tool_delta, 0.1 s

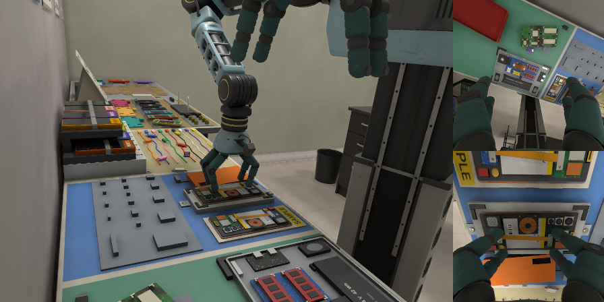R 28 316 701, -1 100 2, -91 0 -42, 71, tips 19 -45 128, 19 42 127, -19 43 127, -19 -42 127. L 73 6 321, 0 100 0, -70 0 72, 112, tips 19 66 131, 19 -66 131, -19 -66 131, -19 66 131. Base. Camera 356, 2 32 95, 100 -7 0

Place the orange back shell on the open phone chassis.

R493500489499498515511t500496503i500508504m500507504r500493504 L500500500500500500500 B500500500
